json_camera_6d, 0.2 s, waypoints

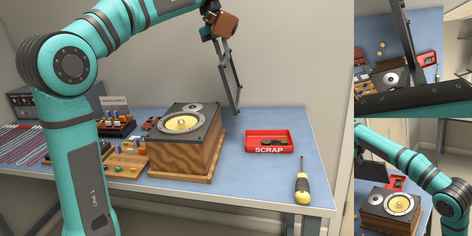R 170 -219 857, 34 88 34, 90 -20 -39, 14. Camera 476, -15 -90 -42
{"arm": {"position": [0.170, -0.219, 0.857], "rotation": [0.275, -0.436, 0.857, 0.898, -0.201, -0.391], "gripper": 0.014}}

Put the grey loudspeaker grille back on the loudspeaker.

{"arm": {"position": [0.126, -0.266, 0.814], "rotation": [0.032, -0.354, 0.935, 0.886, -0.423, -0.191], "gripper": 0.000}}
